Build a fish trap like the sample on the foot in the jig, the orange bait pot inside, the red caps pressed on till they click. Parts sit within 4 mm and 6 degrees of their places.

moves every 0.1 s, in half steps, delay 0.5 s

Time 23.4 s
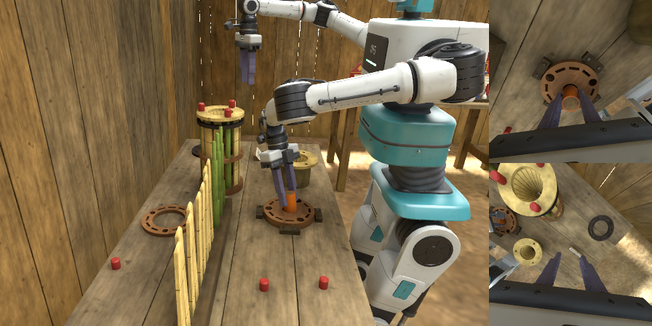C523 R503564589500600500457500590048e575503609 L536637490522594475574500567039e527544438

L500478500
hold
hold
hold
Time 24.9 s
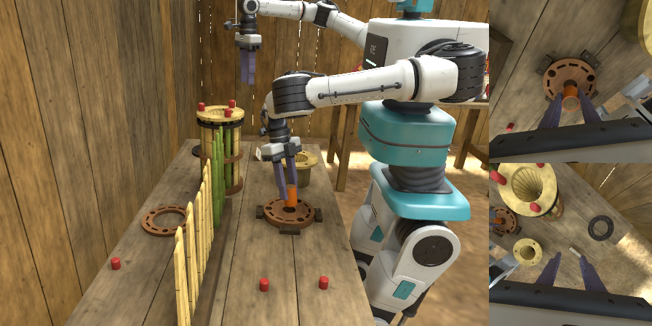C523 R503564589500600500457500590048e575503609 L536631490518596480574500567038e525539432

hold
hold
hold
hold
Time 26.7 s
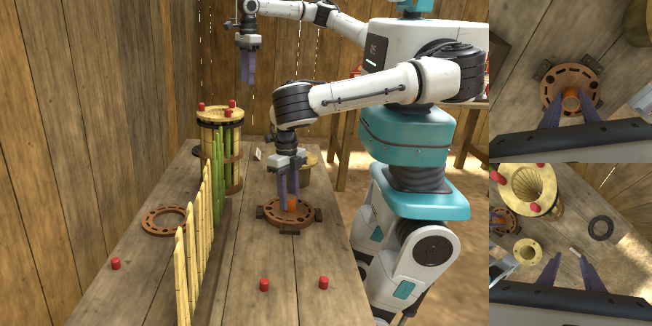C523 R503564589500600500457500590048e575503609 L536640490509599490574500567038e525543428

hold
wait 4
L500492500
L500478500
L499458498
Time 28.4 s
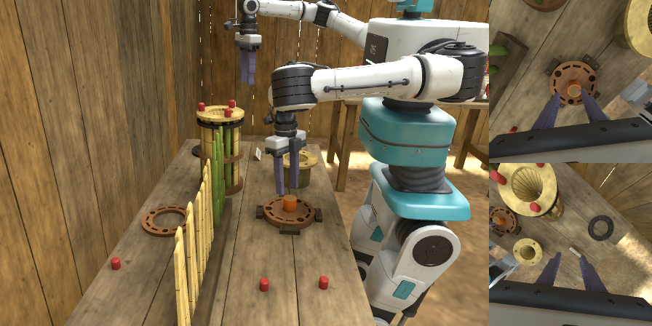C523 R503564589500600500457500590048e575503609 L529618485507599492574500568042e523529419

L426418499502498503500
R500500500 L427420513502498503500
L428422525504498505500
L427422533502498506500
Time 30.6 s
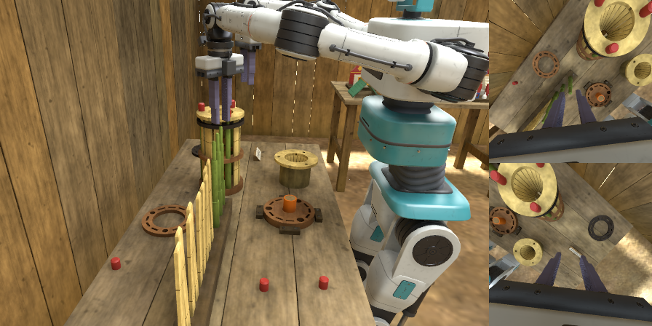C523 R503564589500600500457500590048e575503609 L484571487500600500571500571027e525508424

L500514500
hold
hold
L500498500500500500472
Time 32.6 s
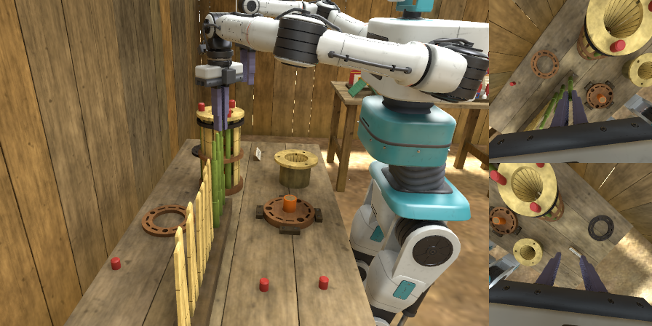C523 R503564589500600500457500590048e575503609 L483571486500600500571500571009e525507424

L608500528
L608504528
L610506528
L609512527e503488520
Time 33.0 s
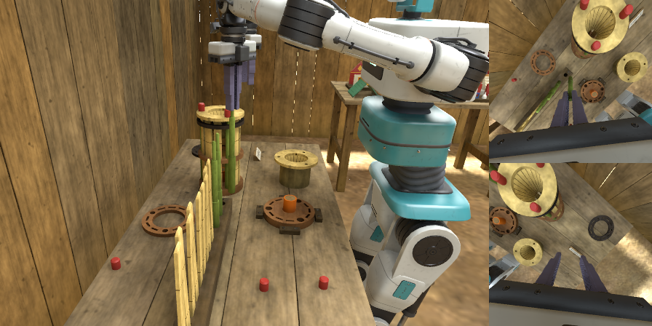C523 R503564589500600500457500590048e575503609 L497561490499600500571500571009e527501420

L605522528e504490528
L592540525e499502528
L573554519e496514531
L544550511502500499500e495516519
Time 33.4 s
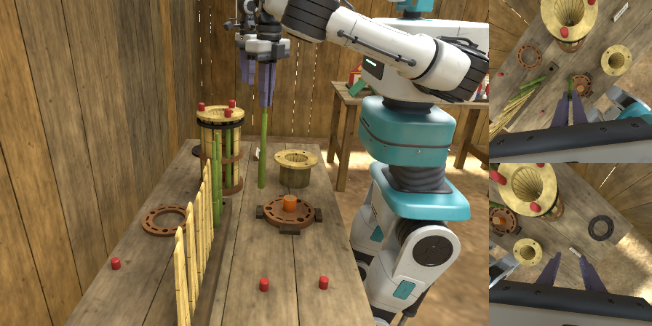C523 R503564589500600500457500590048e575503609 L524561497499600500571501571009e528498422

L518538504e496514508
L503520500
hold
hold
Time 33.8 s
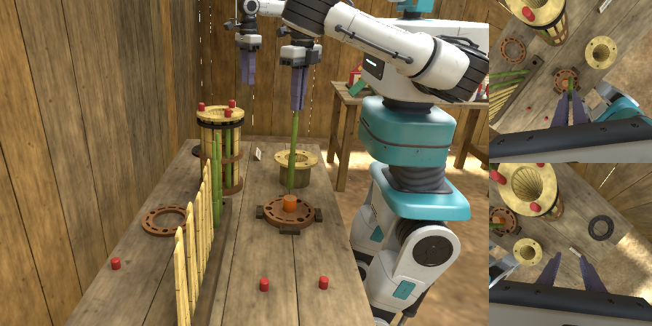C523 R503564589500600500457500590048e575503609 L542567501499600500571500571009e528498428

hold
hold
hold
hold
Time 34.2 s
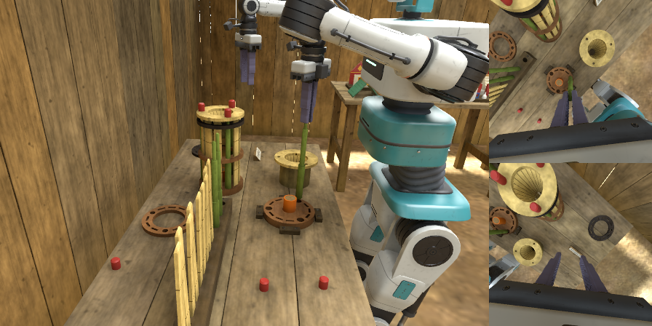C523 R503564589500600500457500590048e575503609 L546574502500600501571500571009e527500429

L502508499
L500516497
L500518497
L500516500
L500518500
L500518500
L500516500
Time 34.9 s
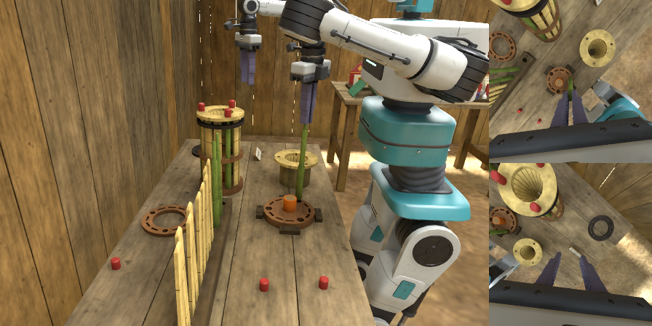C523 R503564589500600500457500590048e575503609 L546576502500600501571500571009e527501429

L500514500
hold
hold
L500502500500500500519
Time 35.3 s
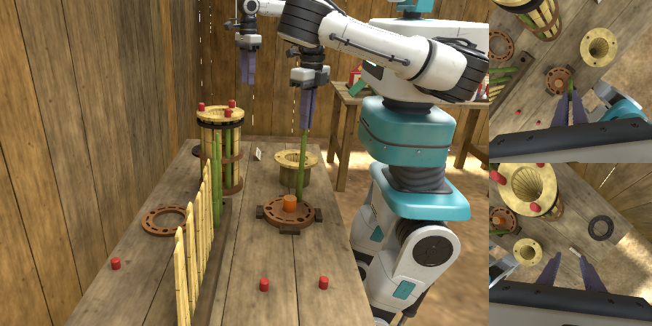C523 R503564589500600500457500590048e575503609 L546580502500600501571499571009e526503429

hold
hold
hold
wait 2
L500496500
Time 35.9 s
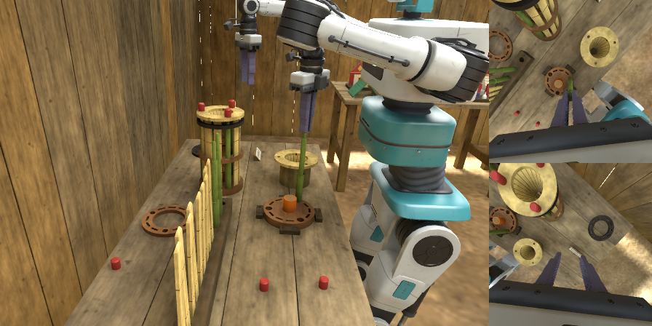C523 R503564589500600500457500590048e575503609 L546581502500600501571500571009e526503430

L500484500
L500470500
L500450500
L495438496
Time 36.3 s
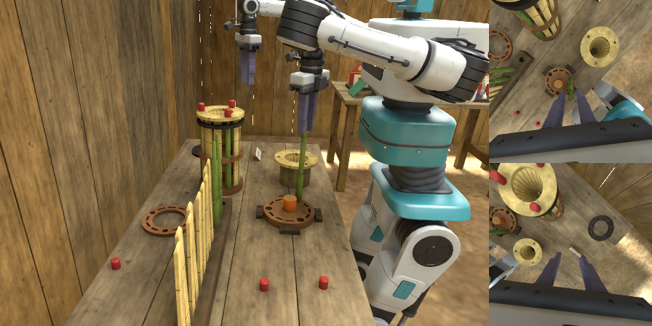C523 R503564589500600500457500590048e575503609 L546582502500600501571500571028e526504430

L469446486
L441464472e502490460
L418482460e501500452
L406492454e499510450
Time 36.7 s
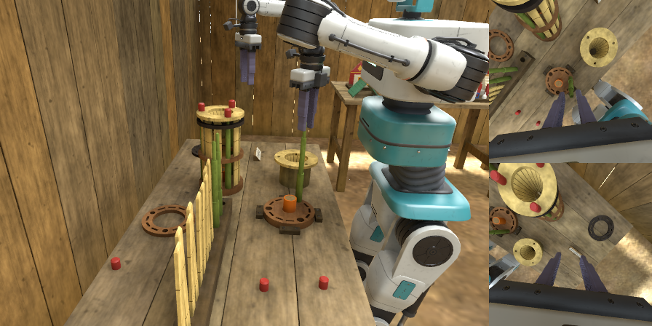C523 R503564589500600500457500590048e575503609 L546575502500600501571500571028e527501429

L402500452e499514453
L401500453
L401502453498500501500
L401502453
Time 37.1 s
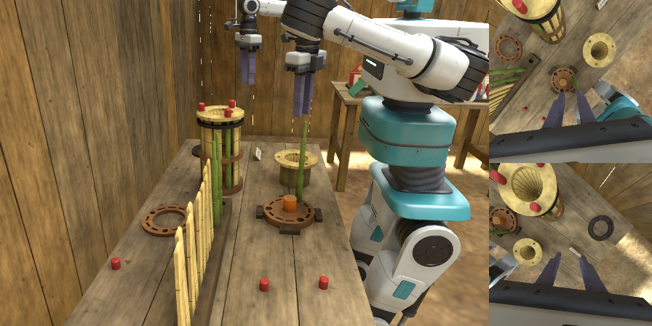C523 R503564589500600500457500590048e575503609 L534566497500600501571499571028e528498421

L401500453
L402500452
L403502453e497508500
L411508457e496506505
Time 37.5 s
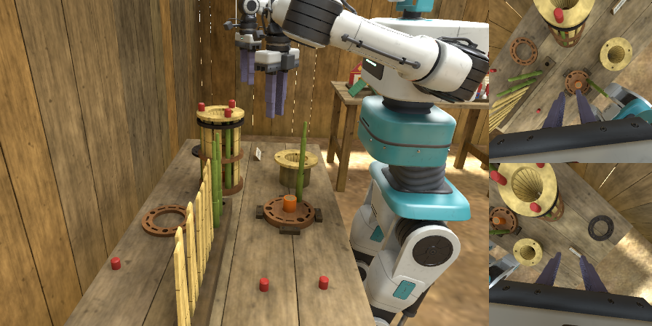C523 R503564589500600500457500590048e575503609 L513566486500600501571499571028e527502412

L438522472
L466536486
L486544495
L496546498
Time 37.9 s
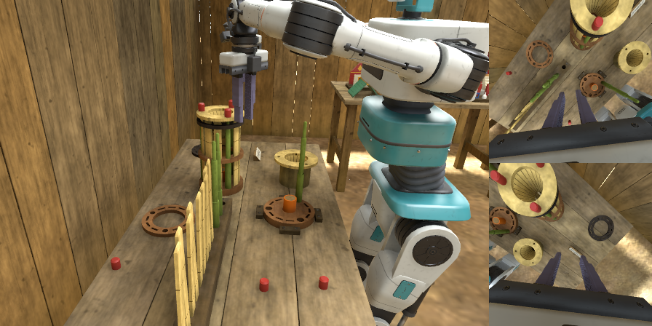C523 R503564589500600500457500590048e575503609 L492567476501600501571499571028e527505409

L500542500
L500532500
L498518501
L501506502
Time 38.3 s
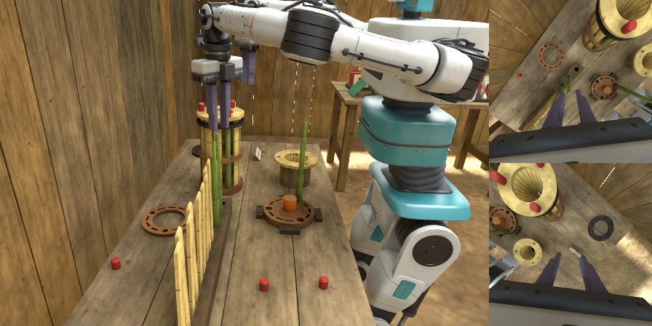C523 R503564589500600500457500590048e575503609 L483572471500600501571499571028e526509410

hold
L501498502500500500472
hold
L500500500
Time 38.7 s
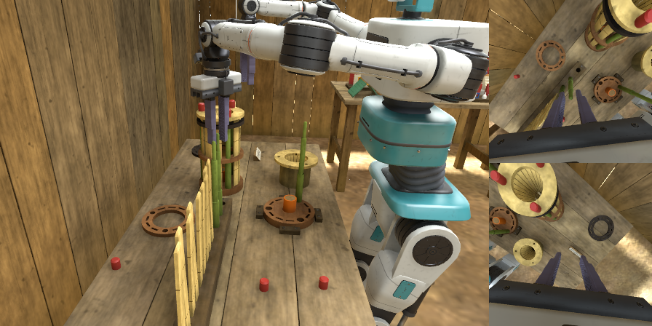C523 R503564589500600500457500590048e575503609 L482580471500600500571500571028e525513409

hold
hold
hold
hold
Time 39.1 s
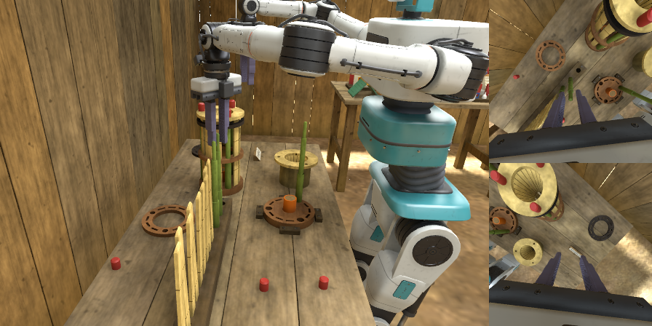C523 R503564589500600500457500590048e575503609 L482580471500600500571500571022e525513409

hold
L500486500
L500470500
L500444500
L503426500e508460504
L518430501e510458497
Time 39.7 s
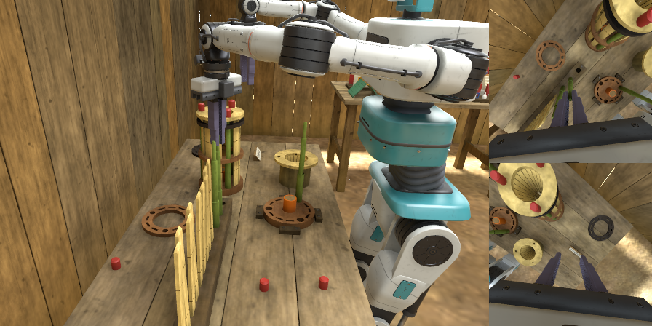C523 R503564589500600500457500590048e575503609 L482580471500600500571500571009e525513409

L540448502
L569474505
L594492503
L604508503
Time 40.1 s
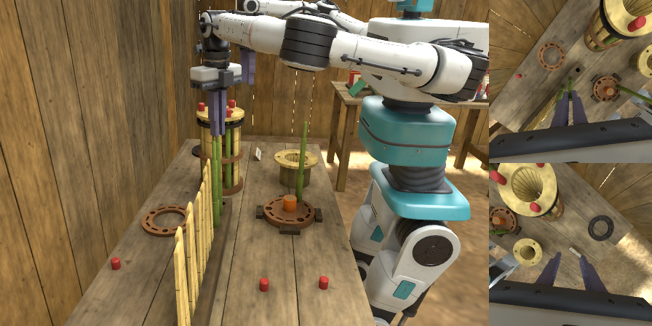C523 R503564589500600500457500590048e575503609 L483570471500600501571500571009e526507410

L605514505e511492471
L605518508e510492477
L606518506e508494484
L605518505e505494491
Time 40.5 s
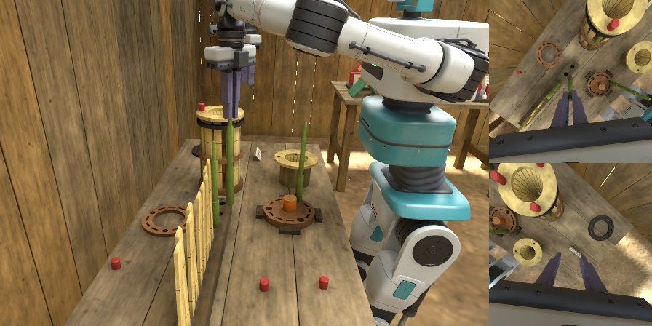C523 R503564589500600500457500590048e575503609 L499563472499600500571501571009e529503404

L602518505
L598522505
L588526506
L556528504
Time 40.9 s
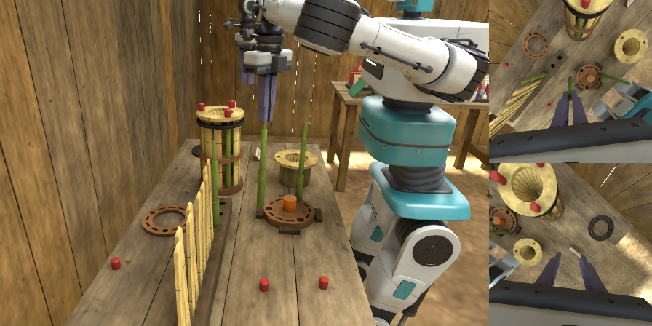C523 R503564589500600500457500590048e575503609 L522566473499600500571501571009e531501399

L527526502
L508516501
hold
hold
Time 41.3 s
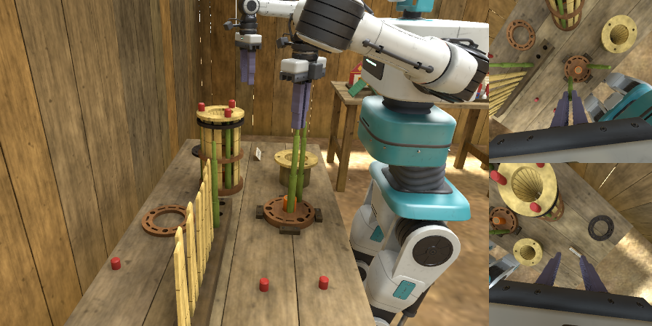C523 R503564589500600500457500590048e575503609 L540571474499600500571501571009e531501400

hold
hold
hold
hold
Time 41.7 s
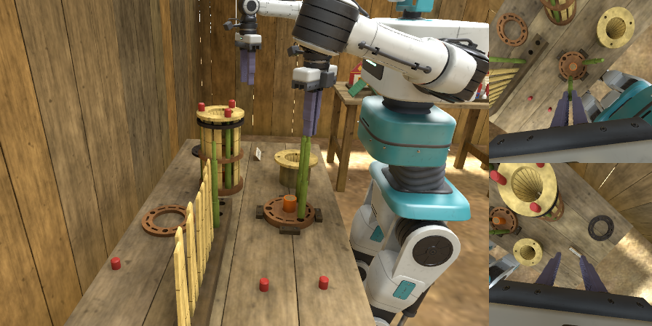C523 R503564589500600500457500590048e575503609 L543574475500600500571500571009e530502401

L500508500
L500514500
L500518500
L500518500
L500518500
L500518500
L500516500
L500512500
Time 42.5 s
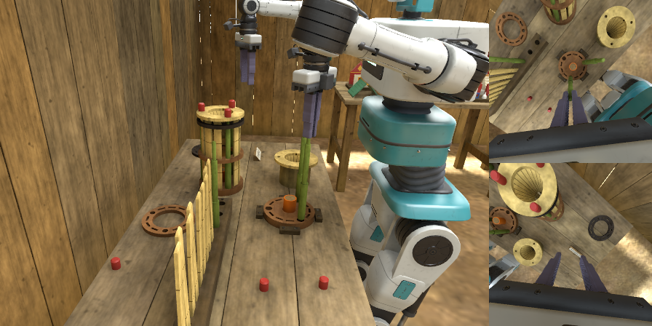C523 R503564589500600500457500590048e575503609 L543576475500600500571500571009e530503401

L500506500
L500502500
hold
hold
